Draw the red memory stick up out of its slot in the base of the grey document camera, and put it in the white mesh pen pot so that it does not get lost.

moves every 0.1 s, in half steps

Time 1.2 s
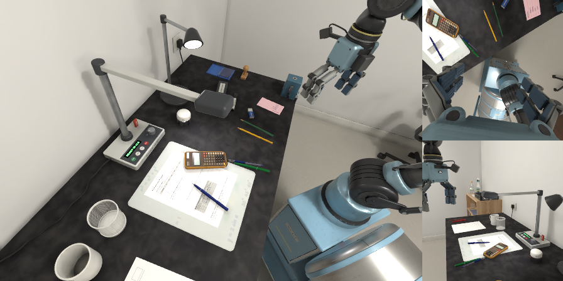C551 R590589367500600500592500539120

R502498498500500500460
R486498499500494500460
R462498502500484500460
R434498506498474500460
R418498508498468500460
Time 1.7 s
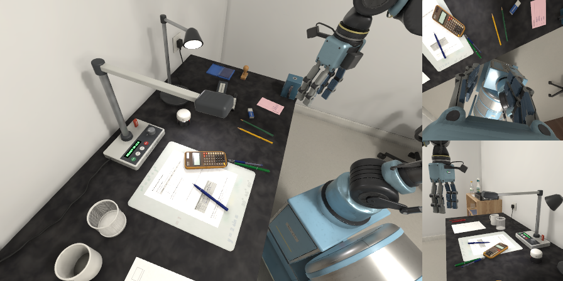C551 R581589368500600499586501551063

R408496509498464500470
R406498509498462500500
R404498511496462500500
R402498511496460502500
R400498511496460502500
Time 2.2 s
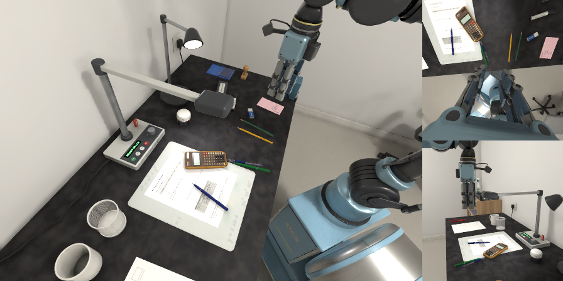C551 R557588372501600496563503577036

R402500511498462502500
R403500513498462502500
R404500511496460504500
R402502511496460504500
R405502513496462504500
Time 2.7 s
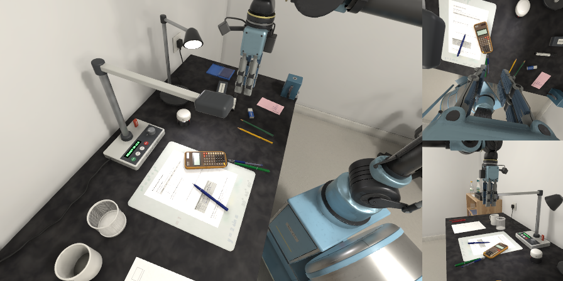C551 R531589376501600493532506594036

R403504513498462504500
R405504513498460504500
R405506513496460504500
R407508513496462504500
R407510513496462504500
